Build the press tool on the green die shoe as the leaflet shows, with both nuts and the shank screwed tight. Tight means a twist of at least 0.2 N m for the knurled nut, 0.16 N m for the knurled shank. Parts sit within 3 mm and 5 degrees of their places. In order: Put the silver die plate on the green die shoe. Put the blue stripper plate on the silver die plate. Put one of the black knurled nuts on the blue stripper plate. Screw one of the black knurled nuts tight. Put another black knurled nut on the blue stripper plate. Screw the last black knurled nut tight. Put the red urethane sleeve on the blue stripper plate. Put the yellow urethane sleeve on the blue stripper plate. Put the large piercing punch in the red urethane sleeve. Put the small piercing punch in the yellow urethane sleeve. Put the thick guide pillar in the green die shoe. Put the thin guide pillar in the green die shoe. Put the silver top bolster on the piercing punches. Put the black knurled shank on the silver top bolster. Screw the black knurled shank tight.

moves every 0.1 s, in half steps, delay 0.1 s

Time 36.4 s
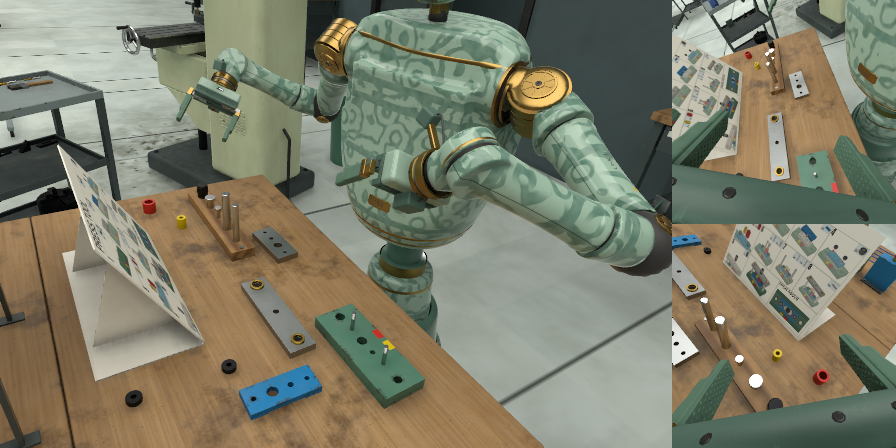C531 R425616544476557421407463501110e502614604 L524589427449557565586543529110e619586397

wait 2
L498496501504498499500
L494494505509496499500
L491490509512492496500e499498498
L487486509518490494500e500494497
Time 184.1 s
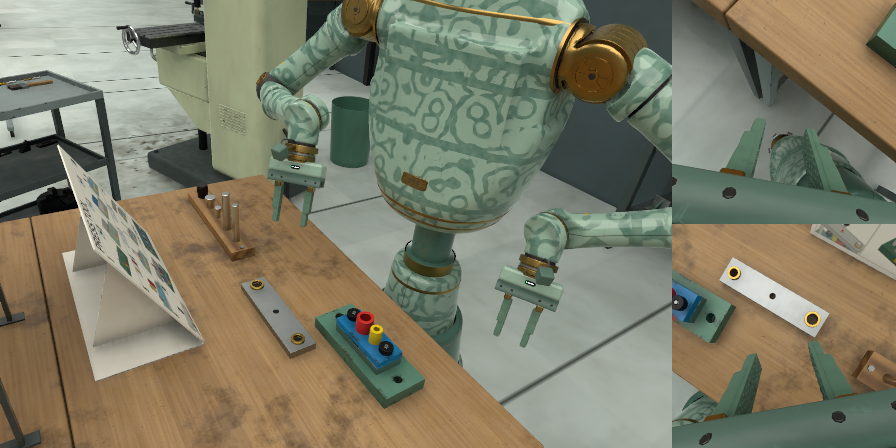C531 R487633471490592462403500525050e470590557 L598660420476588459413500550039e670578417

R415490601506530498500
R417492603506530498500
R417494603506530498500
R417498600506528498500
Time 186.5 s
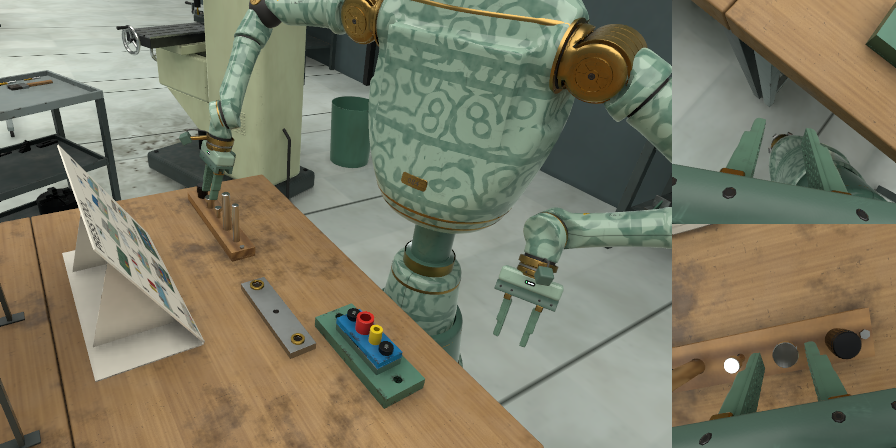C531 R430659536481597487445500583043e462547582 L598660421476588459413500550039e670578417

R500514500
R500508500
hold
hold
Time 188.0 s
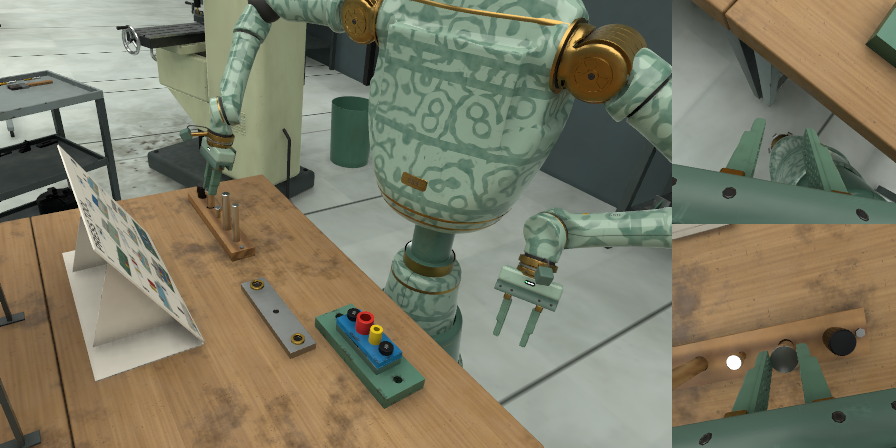C531 R431654536480597487445500583027e461541581 L598660420477588459413500550039e670578417

R583448482500494500500
R593454457500494500500
R592464436499494498500
R588472424500494497500
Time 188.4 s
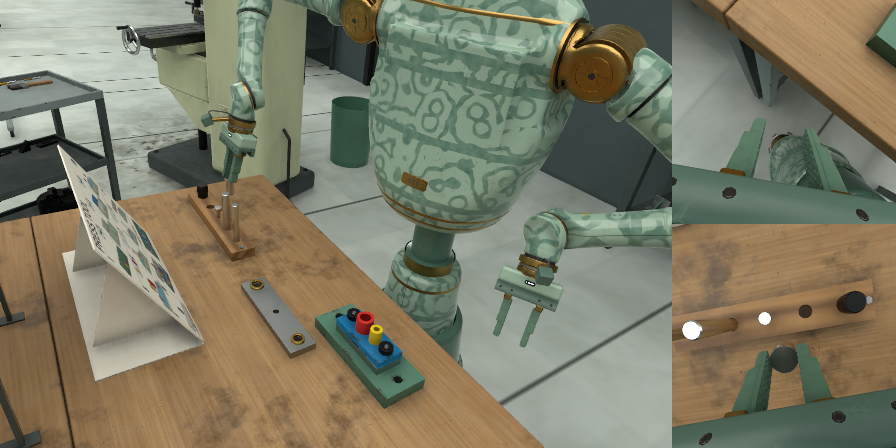C531 R447643532480597486441500581027e460529579 L598660420477588459413500550039e670578417

R583478417500494500500
R581482411500494500500
R579484408499494498500
R574486409500492500500e521652475
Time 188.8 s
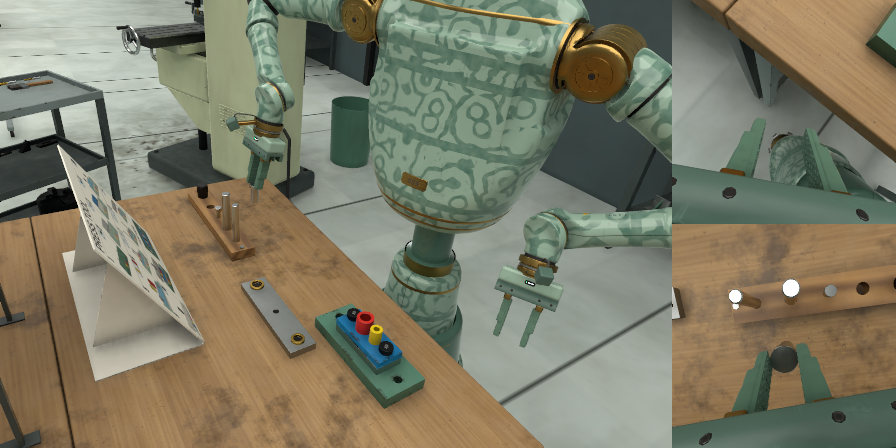C531 R465638514481597486438500579027e461545581 L598660420477588459413500550039e670578417

R572488405498492501500e526654444
R573490403498494501500e528648420
R571492404500494500500e533632399
R570494402500492500500
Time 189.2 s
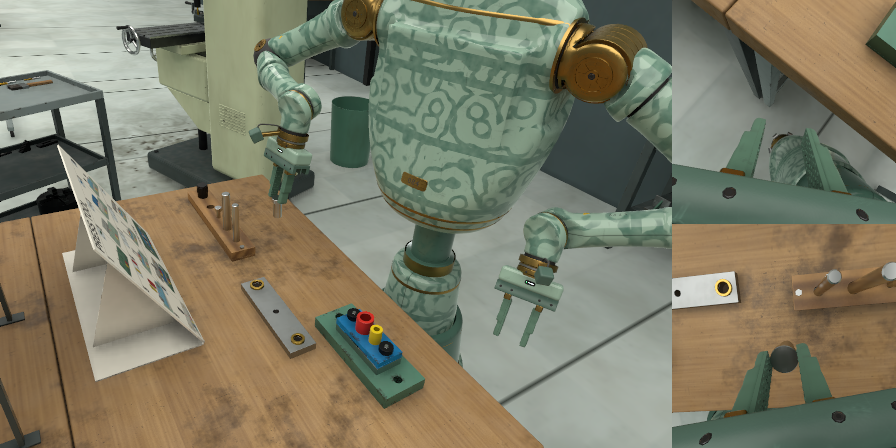C531 R482635494482597484434500575027e466578570 L598660421477588459413500550039e670578417

R570496402500492500500
R568496403498494501500
R567496402498494501500
R569498401498494501500e552542381
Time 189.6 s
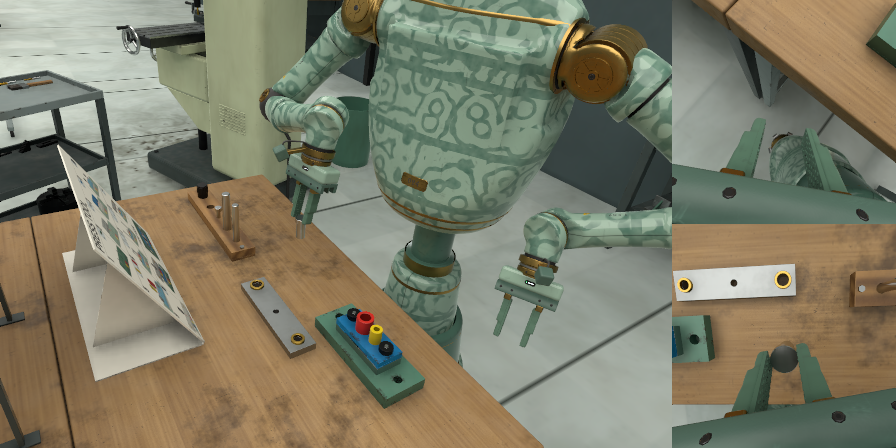C531 R497635472483597484431500572027e474599544 L598660420477588459413500550039e670578417

R569498401500494500500e556530387
R567500402500494500500e557516394
R565502403497494500500e554506401
R565506403497494500500e552498408
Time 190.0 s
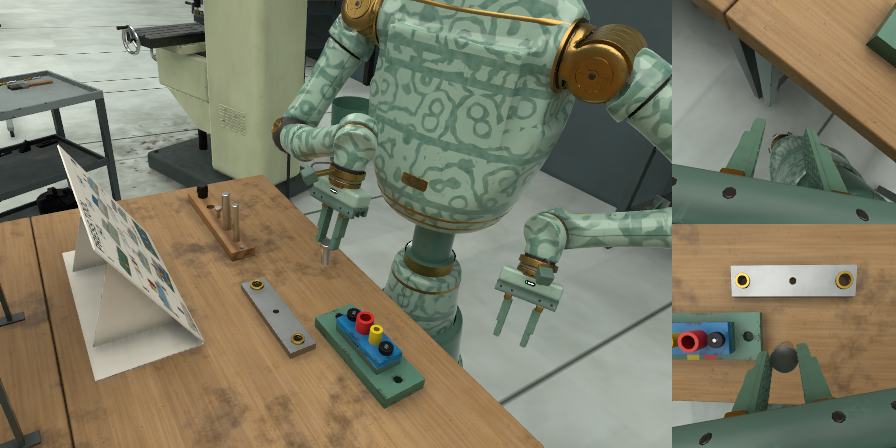C531 R511635450483597484427499569027e486605518 L598660420477588459413500550039e670578417

R562508405497494500500e552488412
R555508416497494500500e545482425
R545508430499494498500e537482439
R532508449499496498500
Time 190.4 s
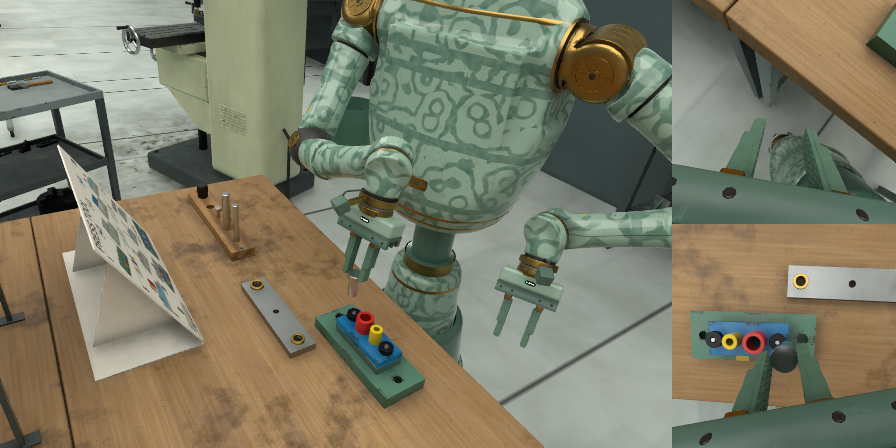C531 R525637429484597482424499565027e497603499 L599660420477588459413500550039e670578417

R522506469
R509502486
hold
hold
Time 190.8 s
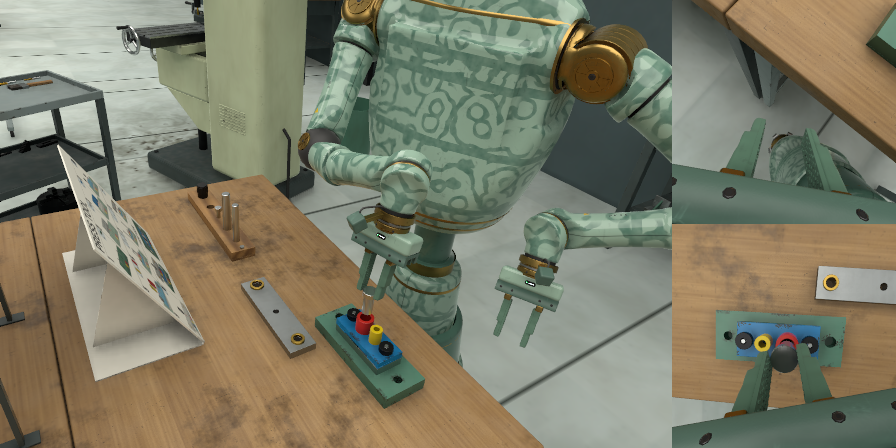C531 R531638421484597482423500564027e502600492 L598660420476588459413500550039e670578417

hold
hold
R498502501
R498506501499500496500
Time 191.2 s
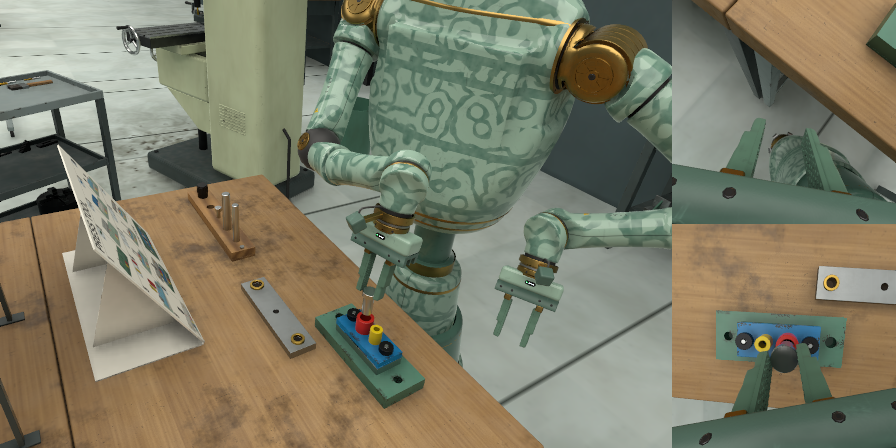C531 R530638421485597482423500564027e502600492 L598660420476588459413500550039e670578417

R498510501
R498510501
R500510503
R500510503
